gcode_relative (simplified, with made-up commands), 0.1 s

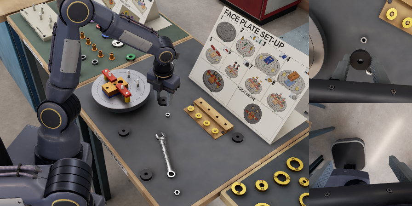R 399 -199 310, 0 0 -100, 0 -100 0, 110. L 321 456 100, 0 0 -100, 97 -24 0, 39. Base. Camera 650 -456 1046, -26 66 -70, 93 36 -1

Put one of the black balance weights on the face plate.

T2 G91 G1 X-21.2 Y12.2 Z7.9 A0.0 B0.0 C0.0 S29.9
